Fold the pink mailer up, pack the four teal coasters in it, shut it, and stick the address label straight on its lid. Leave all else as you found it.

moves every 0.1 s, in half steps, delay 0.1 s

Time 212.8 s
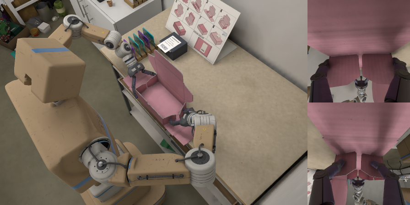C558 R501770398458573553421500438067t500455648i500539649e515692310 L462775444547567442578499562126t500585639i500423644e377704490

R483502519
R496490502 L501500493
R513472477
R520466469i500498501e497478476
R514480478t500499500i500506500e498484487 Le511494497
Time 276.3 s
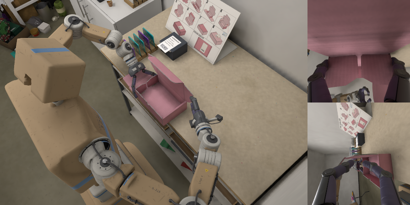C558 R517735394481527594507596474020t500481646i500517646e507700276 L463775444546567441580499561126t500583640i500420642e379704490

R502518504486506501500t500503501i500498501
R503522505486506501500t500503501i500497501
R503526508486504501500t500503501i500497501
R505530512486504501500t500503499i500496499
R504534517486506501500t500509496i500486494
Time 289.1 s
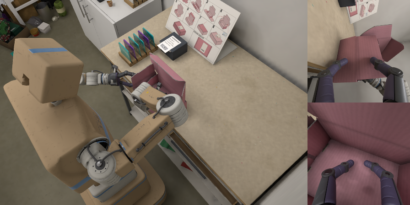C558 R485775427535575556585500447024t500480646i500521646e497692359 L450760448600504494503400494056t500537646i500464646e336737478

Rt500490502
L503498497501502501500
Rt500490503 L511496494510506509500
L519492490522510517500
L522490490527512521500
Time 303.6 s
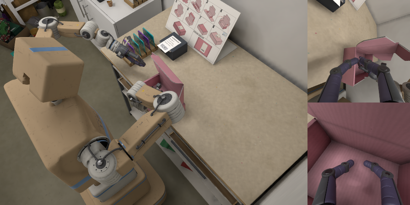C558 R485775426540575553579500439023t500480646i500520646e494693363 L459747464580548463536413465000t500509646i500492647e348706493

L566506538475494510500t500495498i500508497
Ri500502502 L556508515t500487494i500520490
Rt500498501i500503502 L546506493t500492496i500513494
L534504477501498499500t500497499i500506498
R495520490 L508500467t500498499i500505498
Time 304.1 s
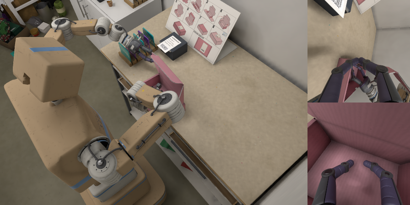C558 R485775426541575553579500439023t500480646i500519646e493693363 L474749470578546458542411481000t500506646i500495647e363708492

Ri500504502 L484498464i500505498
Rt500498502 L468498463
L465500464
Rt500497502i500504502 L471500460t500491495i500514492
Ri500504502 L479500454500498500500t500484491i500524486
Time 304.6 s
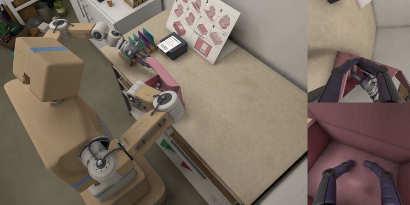C558 R485775426540575553579500439023t500480646i500520647e493693363 L469750462579546459542411481000t500507646i500494647e359710492

L489498450t500479487i500531479e497500500
Rt500496501i500505502 L499498448500496500500t500477486i500533477
L510498450500494500500i500534477
L517498454500492500500t500478487
L514496470500494500500
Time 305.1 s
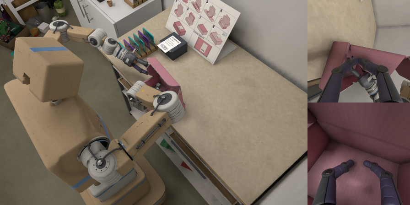C558 R485775426540575553579500439023t500480646i500519646e494693363 L469750451581546463542411483000t500505644i500495646e358711492

Rt500496502 L505498488
Ri500506502 L491498516500504500500
L481498542500506500500t500481489i500530480
Rt500495501 L488496562500506500500t500488493i500521487
Ri500507502 L498494568501502501500t500492495i500516491
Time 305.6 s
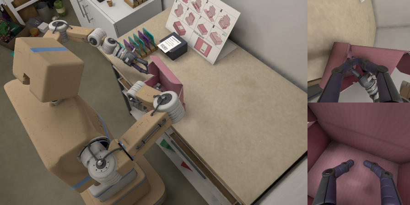C558 R485775426540575553579500439023t500480646i500520647e494693363 L467750454581546462542411483000t500505645i500495646e358711492

L484488553512502505500t500496497i500510494
L460484529520502510500t500504499i500497499
Rt500495502 L448480516526502513500t500510501i500489502
Ri500508502 L451480513526502513500t500511501i500487502
L458480514523504513500t500509501
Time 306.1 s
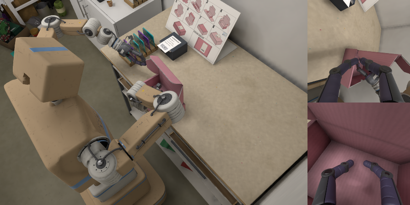C558 R485775426541575553579500439023t500479646i500519646e494693363 L459747465576556468548418470007t500513645i500489646e352705493

R495516490 L467482516523504513500t500506500i500492500
R495504490 L477484514520502510500i500496500
R497490492496500504500t500494502i500508502 L484488509516502509500t500503501i500495500
R503486497503508508500i500507502 L486488509515502508500i500497500
R510486507509518514500t500500501i500501501 L488488508515502508500t500504501i500496500
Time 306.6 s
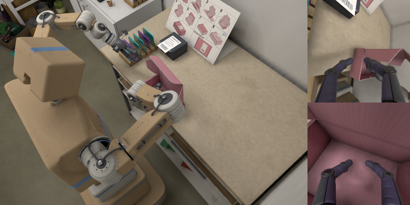C558 R485774426539576552579502438034t500475647i500525648e494692362 L452744470570568477554429455027t500522646i500479647e349698494

R513490509512522516500t500504499i500495499 L488488508515502508500
R515492511512524516500 L489488509515502508500t500504500i500496500
R515492511512524516500i500495499 L489488509515502508500
R513494509514522518500t500501499 L489490509515502508500t500504500i500496500
R515494508514522518500 L489490509515502508500
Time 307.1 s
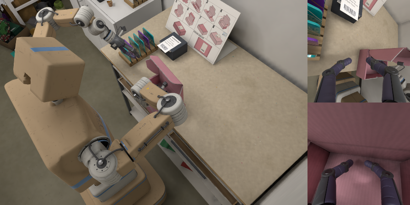C558 R488772429538576552563519425027t500478647i500521647e496693360 L449742473565574485557439445036t500527646i500474647e351694494

R518494510512520516500 L492488509515502508500t500504500i500495500
R525494520508510510500 L491490510515500508500
R534496531503500503500 L491490510515500508500t500504500i500495500
R542496537501494501500 L491490510515502508500t500504500
R543498539501494501500 L491490510515502508500t500505500i500496500
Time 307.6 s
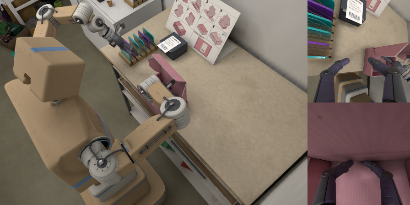C558 R495772435536577553553530421025t500479646i500520647e498694358 L447740477560580495560451437048t500533646i500468647e353690494

R543498536501494499500 L491492510515502508500i500496500e513480498
R542496537501492499500 L491492510515502508500t500504500i500495500
R542496537501492499500 L491492510516502506500t500504500
R537496533501492499500 L489492512516502506500t500505500i500495500e511482497
R521492516495486493500 L488494513515500508500e508478497
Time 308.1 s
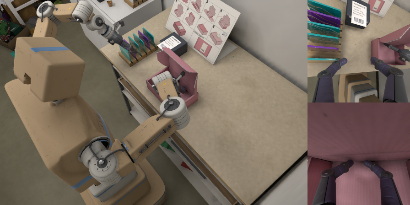C558 R506772446533577555558529424025t500479646i500520647e498695358 L444739481555584504562463431060t500539646i500462647e356685493

R500488497491480486500 L488494513515500508500t500505500i500494500e512478495
R488486489488476484500i500500499 L488496511515502508500e511484497
R487486488489478485500 L489496509512502505500e505486497
R492492490492488490500 L492496506
L497496500501500501500
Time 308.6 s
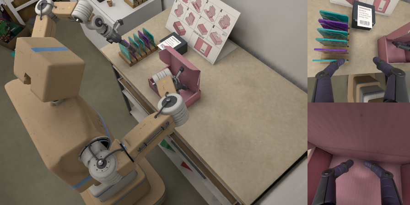C558 R506769446532577555573516434025t500479646i500520646e497692359 L441738485550586513563475426072t500544646i500456647e357680492

hold
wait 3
L498496496
hold
hold
R494492495495490493500 L494498500504500501500t500503500i500497500
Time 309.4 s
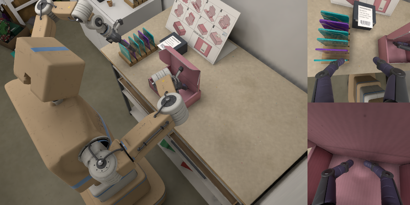C558 R506769446533578554574515434025t500479646i500520646e497691360 L441738485550586513563475426072t500545646i500456647e357680492

R490488491491480486500 L490498508507500504500t500506500i500495500e499490499
R487486488488476484500 L486500512507500504500t500505500e498486496
R485482484488478484500t500499500i500502500 L486500512507500504500t500505500i500494500e497490497
R474462466492482490500 L487502515509502505500e496492499
R462440444499490499500t500498500i500503500 L487502515509502505500t500505500i500495500e496492499
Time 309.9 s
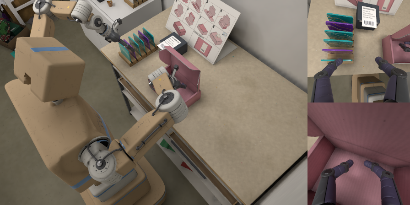C558 R503766444533578553585500447026t500478646i500521646e496687360 L438739488547586518563481425085t500551646i500450647e356677492

R466430427508502510500t500498500 L486502512507500504500i500496499e496494499
R476430416517510518500t500497500i500503500 L486502512509500502500t500505499i500495499e496496499
R490434413520516523500 L487504515509500502500t500503500e496498499
R504438409524520527500t500497500i500503500 L488504516509500505500t500504500i500495500e497496500
R521442408526522534500 L485504516509502505500t500503500e497500500
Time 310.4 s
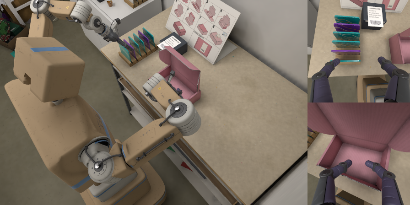C558 R497749424527575560581517444033t500475646i500525646e505675343 L435740493545586524563489423097t500558646i500444646e354676491

R536448409526524540500t500496500i500504500 L485506516507502504500t500503500i500496500e497504500
R546454413526526542500 L485506516507500504500t500504500i500496500e493504502
R554454419528526544500t500495500i500505500 L485506516507500504500t500505500i500496500e497502500
R559454440529524545500t500497500 L485506516510500504500t500504500i500496500e497500500
R562450467527522545500t500496500i500504500 L485506516509500502500e497502500
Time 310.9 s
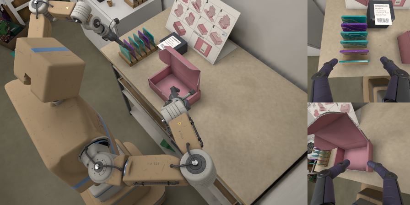C558 R508737403516566573554556437044t500469646i500530646e513679303 L431743498541586529563496422110t500564646i500437647e352676491

R575450497519516544500i500503500 L489504512
R585448522514510542500t500497500i500503500 L493502505501500501500
R588454536510506536500
R583458539509504532500i500502500
R551474524505502518500
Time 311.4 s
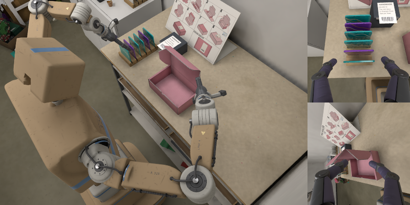C558 R529725406501559581521579442052t500465646i500534646e512683294 L430744500540586532563500422114t500566646i500435647e351676491

R517486508
hold
hold
R499498499500500500500
hold
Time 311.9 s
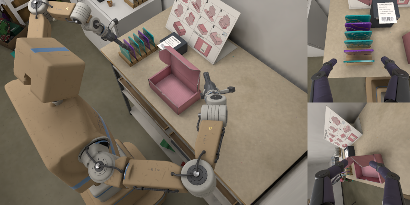C558 R533722408498557582517581444053t500465646i500535646e513683298 L429744500540586532563500422114t500566646i500435647e351676491

L500498500
hold
hold
L499498499
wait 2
L499516499t500499500i500501500
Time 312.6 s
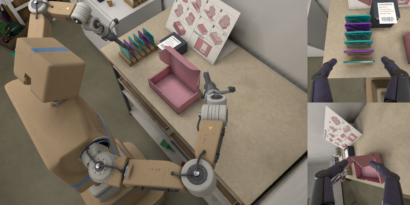C558 R533722409498558582517581443053t500465646i500535646e513683298 L430744500540586532563500422114t500566646i500435647e351676491

L499534499500502500500
L497544500
L500544500
L500544500
L499538499500502500500
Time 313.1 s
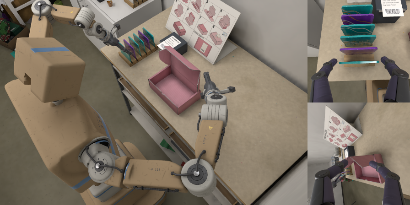C558 R533722409498558582517581443053t500465646i500535646e513683298 L430754501540586531562500422112t500565646i500436647e352681492

L497524497
hold
hold
Lt500495500i500505500
hold
Li500505500
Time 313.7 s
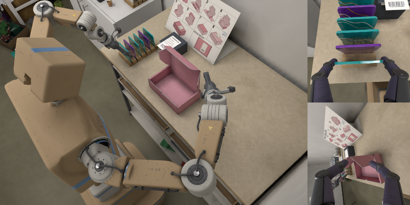C558 R533722408498558582517581443053t500465646i500535646e513683298 L430758500540586531561500421109t500563646i500438647e352684493

Lt500498500i500505500
Lt500498500i500505500
Lt500498500i500505500
Lt500501500i500502500
Lt500497501i500507501
Lt500492501i500512501
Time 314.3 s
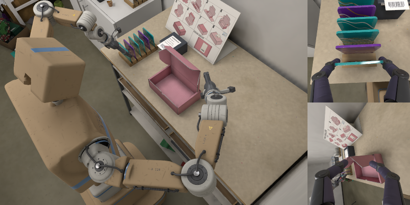C558 R533722409498558582517581443053t500465646i500535646e513683298 L430758501541586531561500421097t500559646i500445647e352684493

Lt500490501i500514501
L499492499t500489500i500515500
L499462499e501476496
Re500496503 L497428497t500490501
L497410497t500490500i500512499
L497408497t500491500i500511499
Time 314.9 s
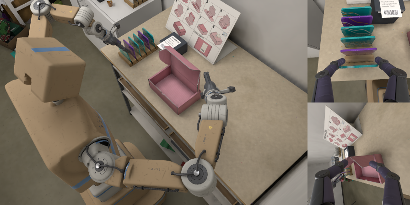C558 R533722409498557582517581444053t500465646i500535646e513683298 L430749500541586531561499421073t500548647i500459647e351680492

L499408499t500491499i500510499e496450486
L499428499500500500500t500502499i500505500e499452483
L499462499t500496500i500504501
Lt500495500i500504501
L499498499t500495500i500504500
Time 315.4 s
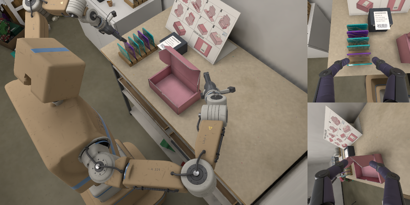C558 R533722408498558582517581443053t500465646i500535646e513682298 L430733500541586531561499421054t500540646i500469646e349669489

Lt500495500i500505500
Lt500499501i500501501
Lt500509503i500489504
Lt500523503i500470503
Lt500532500i500464500
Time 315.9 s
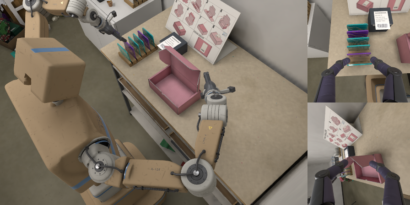C558 R533722409498558582517581443053t500465646i500535646e513682298 L430733500541586531561499421059t500542648i500466650e350669489

Lt500525498i500466496
Lt500514497
Lt500507498i500489497
Lt500505499i500496499
hold
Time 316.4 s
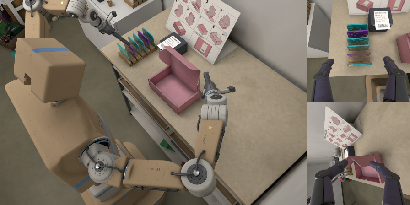C558 R533722409498558582517581443053t500465646i500535646e513682298 L430733500541586531561499421126t500573647i500427647e350669489

L499500499t500498500i500504500
L499530499t500494500i500505500
L500568500500498503500i500505500
L500564500t500496500i500504500
Lt500497500i500504500
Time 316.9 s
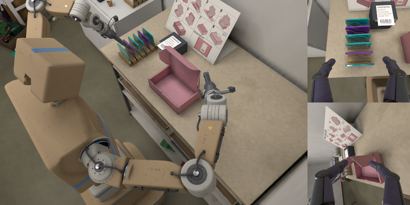C558 R533722408498558582517581443053t500465646i500535646e513682298 L430742501539587531562500421121t500569646i500432647e351672490

L497502497t500497500i500502500
Li500505501
Li500500499
Lt500499500i500504500
L496502496t500500499i500498499
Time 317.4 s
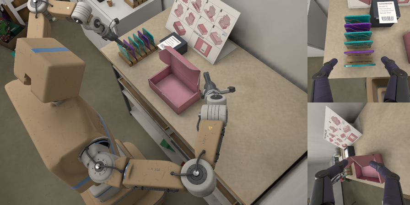C558 R533722408498558582517581443053t500465646i500535646e513682298 L430744501540586531562500421112t500566647i500437647e352674491

L488516489500498500500i500498500
L484528485t500499500i500498500
L490534491500498500500t500499500
L496532496
L499530499
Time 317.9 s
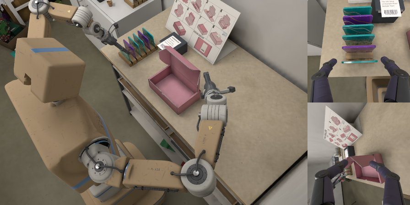C558 R533722408498558582517581443053t500465646i500535646e513682298 L428750499539586532563500422112t500564646i500435647e351677491

L499530499
L497530497
L497526497
L499512499
hold
